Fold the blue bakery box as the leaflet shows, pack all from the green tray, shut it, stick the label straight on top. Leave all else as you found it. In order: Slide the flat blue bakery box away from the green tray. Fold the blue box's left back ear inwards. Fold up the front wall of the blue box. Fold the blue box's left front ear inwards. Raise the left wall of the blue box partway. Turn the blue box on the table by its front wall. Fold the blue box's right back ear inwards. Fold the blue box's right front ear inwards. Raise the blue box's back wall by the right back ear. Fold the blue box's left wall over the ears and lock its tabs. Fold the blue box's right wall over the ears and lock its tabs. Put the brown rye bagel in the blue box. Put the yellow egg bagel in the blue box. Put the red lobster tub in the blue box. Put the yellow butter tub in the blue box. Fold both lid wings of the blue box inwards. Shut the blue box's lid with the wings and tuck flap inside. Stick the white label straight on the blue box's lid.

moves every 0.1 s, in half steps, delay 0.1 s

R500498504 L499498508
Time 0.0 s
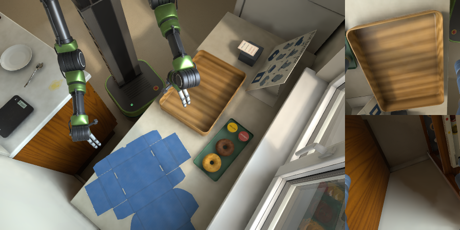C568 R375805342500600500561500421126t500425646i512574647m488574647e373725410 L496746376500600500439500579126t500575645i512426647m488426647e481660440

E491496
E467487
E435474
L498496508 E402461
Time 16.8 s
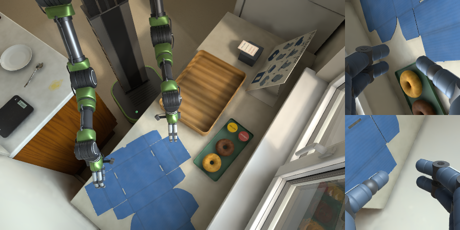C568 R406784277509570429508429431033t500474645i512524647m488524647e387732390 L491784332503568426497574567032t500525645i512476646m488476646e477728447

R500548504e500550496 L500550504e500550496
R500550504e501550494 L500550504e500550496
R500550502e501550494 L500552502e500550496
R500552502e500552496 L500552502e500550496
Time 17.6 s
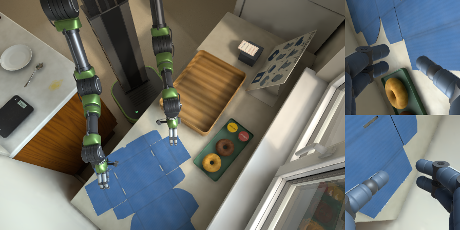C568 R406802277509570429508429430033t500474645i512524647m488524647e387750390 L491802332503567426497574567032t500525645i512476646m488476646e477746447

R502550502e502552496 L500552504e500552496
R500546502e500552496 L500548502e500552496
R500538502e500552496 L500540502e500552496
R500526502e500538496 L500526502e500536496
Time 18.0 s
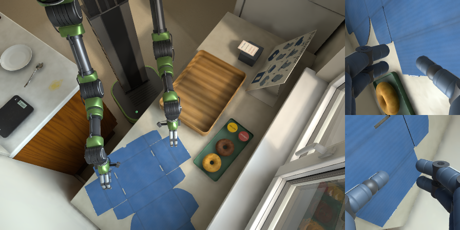C568 R406811277509570429508429430033t500474645i512524647m488524647e387759390 L491811332503568426497574567032t500525645i512476646m488476646e477755447

hold
hold
hold
hold
R495518489 L497520488
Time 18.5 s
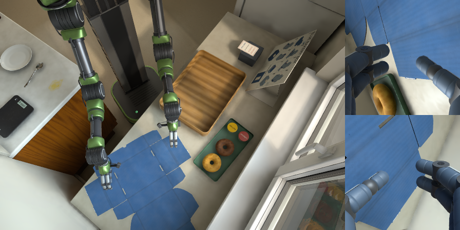C568 R406813277509570429508429431033t500474645i512524647m488524647e387764390 L491813332503567426497574567032t500525645i512476646m488476646e477760447

R492536475 L492538475
R493546473498500500500 L491548473498502500500
R494542481 L494544481
R497528494 L497528494
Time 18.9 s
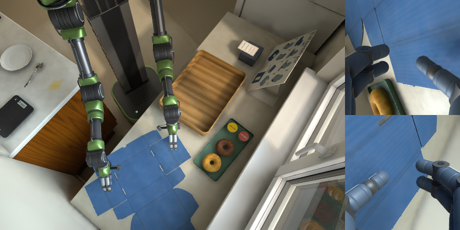C568 R405818274509570429508428431033t500474645i512524647m488524647e387762387 L490818329503567426498574567032t500525645i512476646m488476646e477757444

hold
L500502504
hold
hold
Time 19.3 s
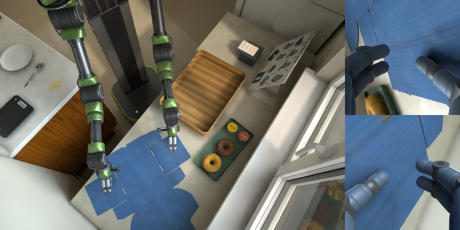C568 R405822273509569429508428431033t500475645i512524647m488524647e387761386 L490822328502567426498574567031t500525645i512476646m488476646e477755442

hold
Lt500502501
hold
R502500502t500499501 L500502502
R500502504 L497504506t500503501
R493502509500494500500 L480504522500498500500
R484502514500486500500 L462504542
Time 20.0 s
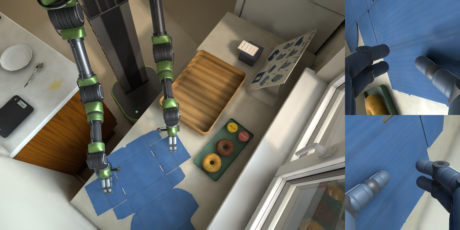C568 R405822273509569429509428431031t500476645i512524647m488524647e387761385 L489822328502567426498574567031t500524645i512476646m488476646e477755442

R476502520500480500500t500497501 L446502559500496500500t500505501
R471500523500476500500 L439502566
R470500523500476500500t500495501 L437502568t500506501
R471500523500476500500t500495501 L437502568500498500500t500506501
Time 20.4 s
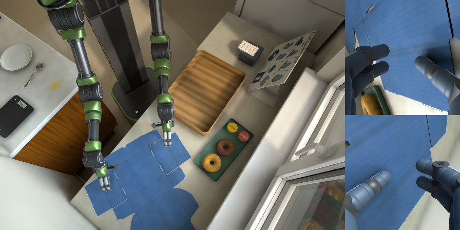C568 R401822275517570430516428432030t500477645i512524647m488524647e384763388 L481822336504567426497574567030t500524645i512476646m488476646e473763451

R473500523500476500500t500494501 L437504568500496502500t500506501
R473500525500476500500 L437504568t500506501
R473502525500476500500 L437502566500496500500t500504501
R473502525500476500500t500494501 L435500564
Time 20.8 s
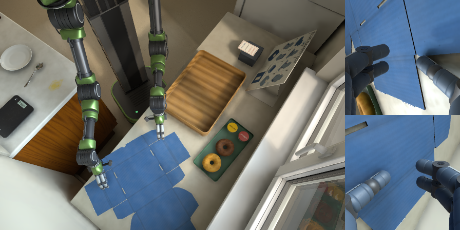C568 R397822279526569433525428435031t500476646i512524647m488524647e381765391 L471822346505567426495574567033t500526646i512476646m488476646e469771462

R475502526500476502500t500494500 L433500564500498500500
R475502528500476502500t500493500 L433502564500498502500
R475502528500476500500 L433502564500496502500t500502500
R475502528500476500500t500493501 L433502564
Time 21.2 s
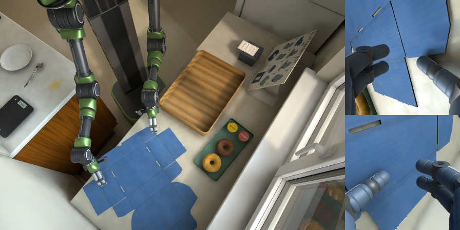C568 R393822282535569437534428439032t500475645i512524647m488524647e378767393 L460822356506567426495574567033t500526646i512476646m488476646e465775471

R473502527500478500500 L431502561
R475502528500478500500t500494502 L431500561500498500500
R475502528500478500500 L434500560500498500500
R475502528500480500500 L438500556500496500500
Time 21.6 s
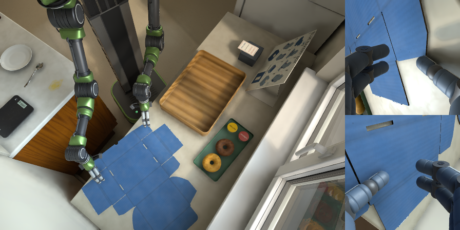C568 R390822286543569442541428444032t500475645i512524647m488524647e376768395 L450822366508567426494574567033t500526645i512476646m488476646e463778479

R482502522500486500500t500493502 L456500540
hold
hold
Lt500502501
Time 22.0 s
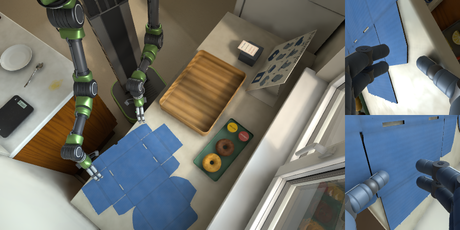C568 R387822289547569445545427448033t500475646i512524647m488524647e374769397 L443822372509567426493574566033t500526645i512476646m488476646e462780484

L500500504
hold
R504484496t500487501i500506500m500506500 L506482497t500507500i500496500m500496500
R514448481498504500500t500486500 L518448482
R525420454490512497500t500484500i500507500m500507500 L538428460498500500500t500509500i500493500m500493500
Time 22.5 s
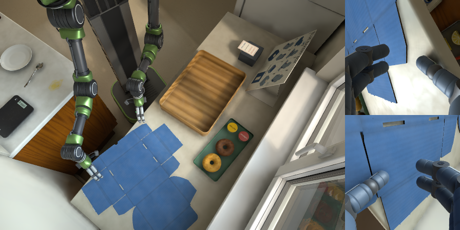C568 R387821289547569445545428448035t500473646i512525647m488525647e374769397 L443822372509567426493574567034t500527646i512475646m488475646e462780485

R536414427483522492500t500488499i500511500m500511500 L561430436496498500500t500503500
R541422410475530489500t500497499i500508500m500508500 L579446420494498499500t500504500i500493500m500493500
R544432400471534487500t500493500i500515500m500515500 L589458411492498499500
R545434396469536487500t500497500i500509500m500509500 L594462409492496499500t500506500i500493500m500493500
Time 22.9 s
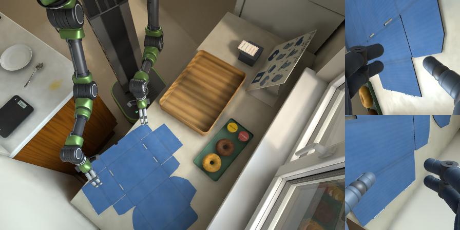C568 R392809279543563436537423449062t500457646i512535647m488535647e376766392 L451811363509566425492575566048t500534646i512469646m488469646e462777477

R545436396469538485500t500489500i500515500m500515500 L594462409492496499500i500494500m500494500
R545436396469538485500t500496500i500506500m500506500 L592462409492496499500t500507500i500492500m500492500
R545434396469538487500t500489500i500512500m500512500 L592462409492496499500
R545434396469538487500t500494500i500506500m500506500 L592464409t500507500i500493500m500493500
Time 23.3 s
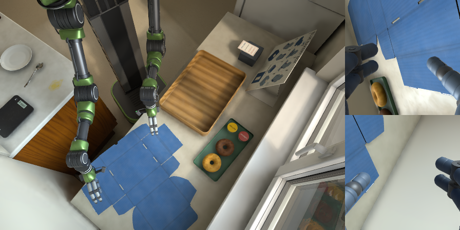C568 R399799260532548418521412457082t500450646i512549647m488549647e380761385 L466805347510563423491578562061t500540646i512462646m488462646e466772465

R547436396469538487500t500487500i500513500m500513500 L594464409492498497500
R539446414473530487500t500482500i500517500m500517500 L594464409492498497500t500507500i500493500m500493500
R525464448483520492500t500484500i500517500m500517500 L594462409492496499500
Rt500488499i500512499m500512499 L592462409492496499500t500507500i500493500m500493500
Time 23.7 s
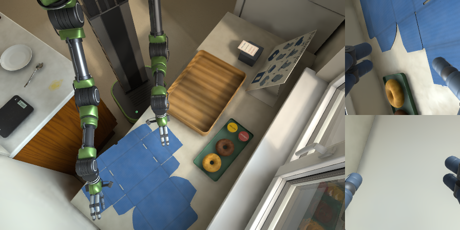C568 R406789243517531406506405469108t500437646i512562647m488562647e386751376 L481800331512560421491580559075t500547646i512455647m488455647e471764451

L592462409492496499500
L576468427
L549478457i500498500m500498500
hold
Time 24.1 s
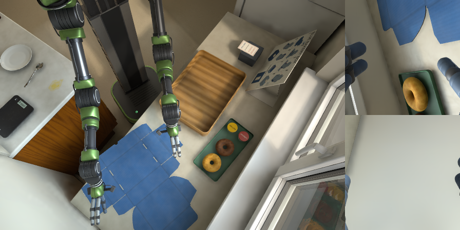C568 R407787240513528405503404472126t500425645i512573647m488573647e388749374 L496794316514556419490583556087t500553646i512449647m488449647e478751438

hold
L502496502
hold
hold
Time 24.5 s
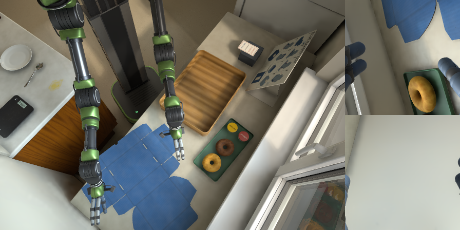C568 R407787240513528405503404473126t500425645i512573647m488573647e388749374 L499793313514556418490583555089t500554646i512448647m488448647e479748435

R500498502
R500506502e501502494 L500508504e500506496
R500522504e501520494 L500524504e500522496
R500542504e500536496 L500544504e500538496
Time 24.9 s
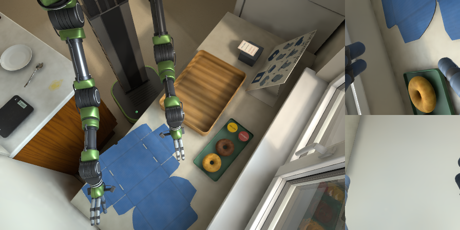C568 R407787239513528405504404473126t500425645i512573647m488573647e388749374 L499794313514556418490583555089t500554646i512448647m488448647e479748435

R502556504e501546494 L500558504e500546496
R502562502e501548494 L502562504e500550496
R502560504e501548494 L502562504e500550496
R500552504e500548496 L502554504e500548496
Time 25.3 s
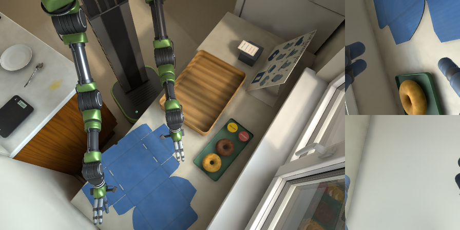C568 R407797239513528405504404473126t500425645i512573647m488573647e388757374 L499804313514556418490583555089t500554646i512448647m488448647e479755435

R500538504e500548496 L500538504e500548496
hold
hold
hold
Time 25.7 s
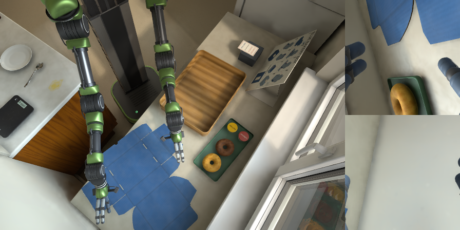C568 R407803239513528405504404472126t500425645i512573647m488573647e387765374 L499810313514556418490583555089t500554646i512448647m488448647e479764435

hold
R497512508 L500514504
R495528510 L499530506
R495538510 L497538506
R497536508 L497536506
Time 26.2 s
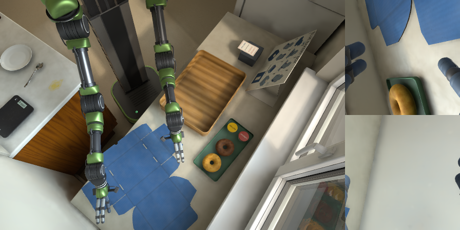C568 R407805240513528405504404473126t500425645i512573647m488573647e387766374 L499812313514556418490583555089t500554646i512448647m488448647e479764435

R497524506 L497524506
hold
Rt500499500
hold
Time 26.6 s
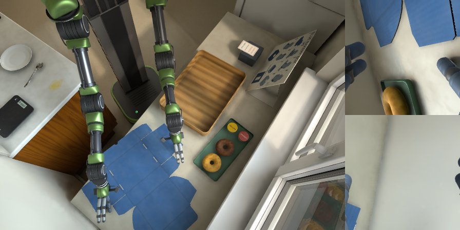C568 R406810240513527405503404473126t500427646i512573647m488573647e387766374 L498816314514556418490583555087t500552646i512448647m488448647e479765435

Rt500497499 Lt500503499
Rt500496498 Lt500504499
R497502508t500495498 L497502508t500505499
R488500517 L488502517
R483500526500498502500t500494498 L476502534500498500500t500506499
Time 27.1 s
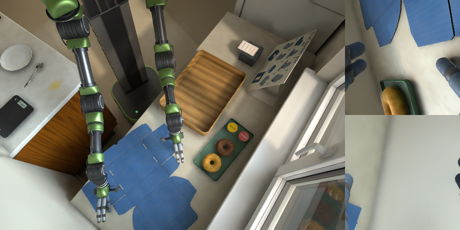C568 R406810241513528405503404473126t500428647i512573647m488573647e387766374 L498816314514556418490583555086t500551645i512448647m488448647e479765435

R481500532500494502500t500493497 L465500551500494500500
R483502532500490500500 L456500562500490500500t500507499
R487502531500488500500t500493497 L451502567500488500500t500507500
R489502531500486500500t500493497 L451502571500488500500t500507500
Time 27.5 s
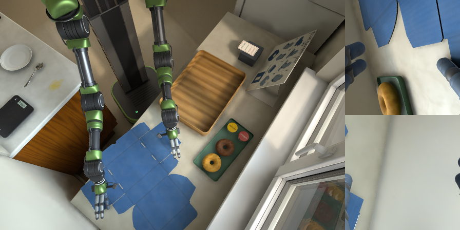C568 R403810245516527405504404473126t500427646i512573647m488573647e385771378 L493816321517556419489583555087t500552645i512448647m488448647e476772442

R489504531502486500500 L448502573500486500500t500507500
R489504531502486500500t500493496 L448504573500486500500t500508499
R489504533502486500500 L446504573500486500500
R489504533502486500500t500492496 L446504573500486500500
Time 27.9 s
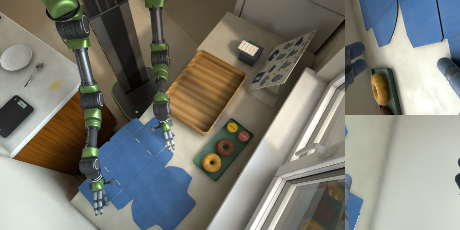C568 R402809249524527407506404474126t500426646i512573647m488573647e382775382 L485816332523556420485583553087t500552646i512448647m488448647e471781452

R488504535502486502500 L446504573502486500500t500508499
R491504533500486502500 L447504571502486502500
R491504533500486500500 L449504569500486502500
R491504531502486500500t500492496 L451504565500488500500t500509499
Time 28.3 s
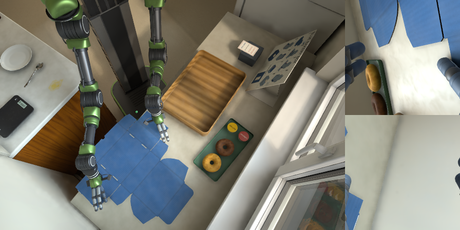C568 R400809254531527409509404475126t500426646i512573647m488573647e380779386 L476816343529556422480583552088t500553646i512448647m488448647e467787461

R491504529502488500500 L456504558500488500500
R493504525 L467504545
L479506528
Rt500492496
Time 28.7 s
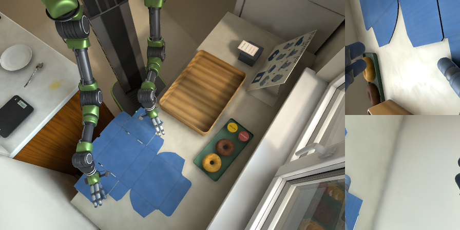C568 R399809257536527411510404475126t500425645i512573647m488573647e378781389 L470816352534555424477583550088t500553646i512448647m488448647e464791468

R501504506502498500500 L495506510502498500500t500509498
Lt500510498
L497504506
Rt500492497
